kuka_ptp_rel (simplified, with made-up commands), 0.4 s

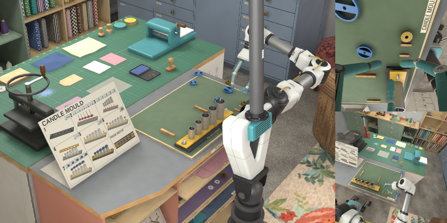R joints 119 97 -101 94 -64 101 31, 391 -450 966, -1 46 -89, -88 41 22, 43, tips 0 -28 199, 24 14 200, -24 14 200. Torso joints 255. Base. Camera -770 1439 2275, 54 -64 -55, -76 -65 1

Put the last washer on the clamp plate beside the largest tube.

PTP_REL {A1 -2.25, A2 0.69, A3 -1.40, A4 1.30, A5 0.93, A6 -3.59, A7 -0.17}
GRIP(42.4)
